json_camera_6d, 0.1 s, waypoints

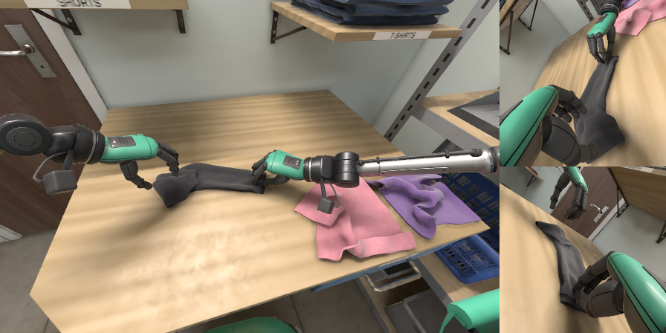R 26 42 532, -50 44 75, -79 -59 -19, 0, tips 15 45 122, 21 56 126, 4 54 125, -13 49 122, -27 51 109. L -209 25 446, 8 60 79, -79 53 -31, 48, tips 15 -15 124, 21 -79 125, 4 -79 125, -12 -79 121, -28 -81 110. Base. Head -12 36. Camera 1232, 4 -68 -73
{"right": {"position": [0.026, 0.042, 0.532], "rotation": [-0.357, 0.681, -0.639, -0.787, -0.588, -0.186], "gripper": 0.000, "thumb": [0.015, 0.045, 0.122], "index": [0.021, 0.056, 0.126], "middle": [0.004, 0.054, 0.125], "ring": [-0.013, 0.049, 0.122], "little": [-0.027, 0.051, 0.109]}, "left": {"position": [-0.209, 0.025, 0.446], "rotation": [0.606, 0.601, -0.520, -0.791, 0.525, -0.314], "gripper": 0.048, "thumb": [0.015, -0.015, 0.124], "index": [0.021, -0.079, 0.125], "middle": [0.004, -0.079, 0.125], "ring": [-0.012, -0.079, 0.121], "little": [-0.028, -0.081, 0.110]}, "base": [0.000, 0.000, 0.000], "head": [-0.211, 0.630]}

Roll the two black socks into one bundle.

{"right": {"position": [0.027, 0.044, 0.534], "rotation": [-0.373, 0.672, -0.640, -0.783, -0.598, -0.172], "gripper": 0.000, "thumb": [0.015, 0.038, 0.125], "index": [0.021, 0.055, 0.126], "middle": [0.004, 0.054, 0.125], "ring": [-0.013, 0.049, 0.122], "little": [-0.028, 0.051, 0.109]}, "left": {"position": [-0.219, 0.033, 0.442], "rotation": [0.621, 0.591, -0.514, -0.732, 0.672, -0.111], "gripper": 0.049, "thumb": [0.015, -0.016, 0.124], "index": [0.021, -0.078, 0.125], "middle": [0.004, -0.078, 0.125], "ring": [-0.012, -0.080, 0.121], "little": [-0.028, -0.081, 0.110]}, "base": [0.000, -0.001, 0.000], "head": [-0.205, 0.614]}
